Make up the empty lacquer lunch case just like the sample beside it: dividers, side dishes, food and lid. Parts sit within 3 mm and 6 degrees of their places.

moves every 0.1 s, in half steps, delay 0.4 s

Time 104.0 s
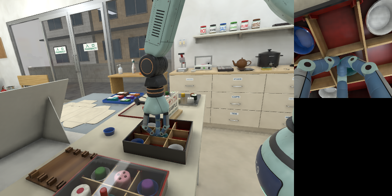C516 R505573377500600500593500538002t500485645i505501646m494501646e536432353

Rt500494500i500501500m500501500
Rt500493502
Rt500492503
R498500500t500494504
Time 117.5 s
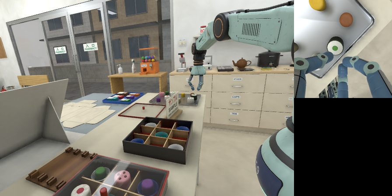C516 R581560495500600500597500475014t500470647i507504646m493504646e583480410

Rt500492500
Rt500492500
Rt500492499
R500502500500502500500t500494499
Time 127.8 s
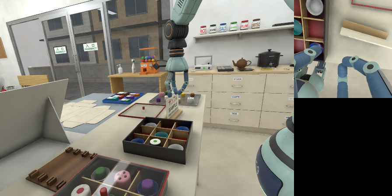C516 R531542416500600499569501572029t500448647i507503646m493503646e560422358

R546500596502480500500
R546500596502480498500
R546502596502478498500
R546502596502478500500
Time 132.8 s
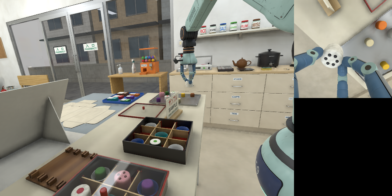C516 R556540463500600500505500600024t500453647i506502647m494502647e568439385

R458498400498486500500
R460500402498486500500
R460500402498486500500
R459500398498486502500
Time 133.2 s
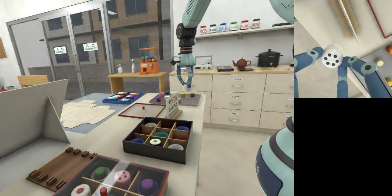C516 R547540441500600501494500600024t500453647i506502647m494502647e565428371

R458498400498486502500
R458498400498486500500
R458500400498486500500
R460502402498486500500
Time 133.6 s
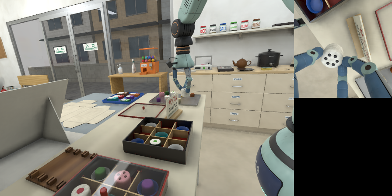C516 R538540418501600501483500599024t500453647i506502647m494502647e563420357

R460508402498486500500
R462520408500486502500
R473554439498490502500
R488584473498494500500
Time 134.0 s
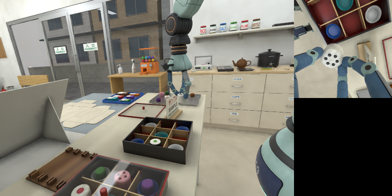C516 R529540396500600500473500596024t500453647i506502647m494502647e563416345

R497584494498496500500
R498562500
R500532500500500502500
hold
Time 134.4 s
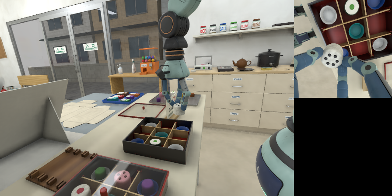C516 R522546378500600501463499593024t500453647i506502647m494502647e560415340

hold
hold
R500518500
R500534498
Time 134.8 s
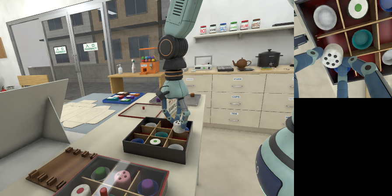C516 R521560377500600500462500592024t500453647i506502647m494502647e551421347

R500540498
R500538500
R500530500
R500520500
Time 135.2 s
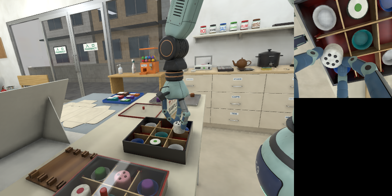C516 R521563377500600500462500592024t500453647i506502647m494502647e548423349

hold
hold
hold
Rt500493500i501502500m499502500
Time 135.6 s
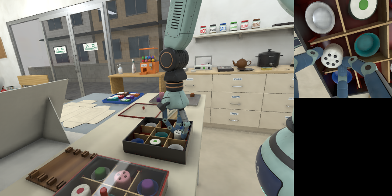C516 R521569377500600500462500592024t500453647i506502647m494502647e545426353

Rt500490500
Rt500490500
R500502500t500496500i499501499m500501499
Rt500498500m500502499
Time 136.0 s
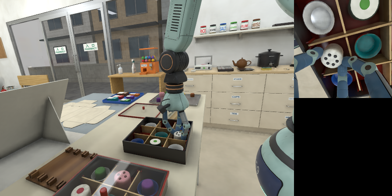C516 R521570377500600500462500592024t500452647i506502647m494502647e544427353

Rt500500499i499503499m501503499
Rt500501499i498501499m502501499
Rt500502500
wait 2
R500482500m501500500
R500458500
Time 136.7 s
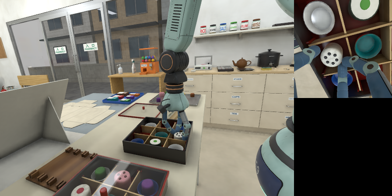C516 R521571376500600500462500592029t500447646i507503646m493503646e544427353

R500434500
R500418500
R500412500
R500414500
R500432500
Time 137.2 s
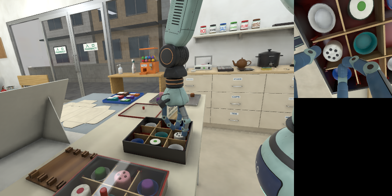C516 R521564377500600500462500592029t500448646i507503646m493503646e547424351

R500452502
R498476502
hold
R500500500
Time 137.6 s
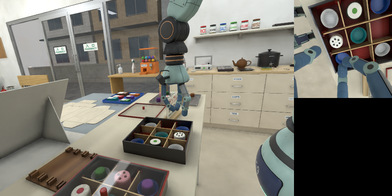C516 R521546376500600500462499592029t500448646i507503646m493503646e559415340

hold
hold
B500497500
B500493500
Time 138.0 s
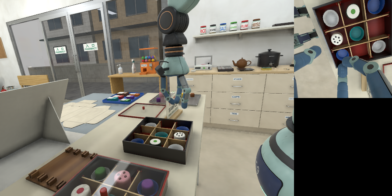C516 R521541377500600500462500592029t500448646i507503646m493503646e563413337

B500489500
B501485500
B501480500
B501476500
B501473500
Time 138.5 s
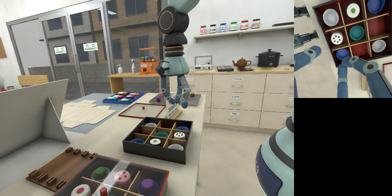C516 R522541377500600500462500592029t500448646i507503646m493503646e564413338

B501470500
B501467500
B501465500
B502464500
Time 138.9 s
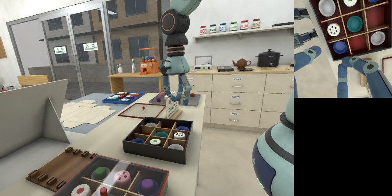C516 R525541385500600500462500592029t500448646i507503646m493503646e566413346

B502464500
B502463500
B501463500
B501464500
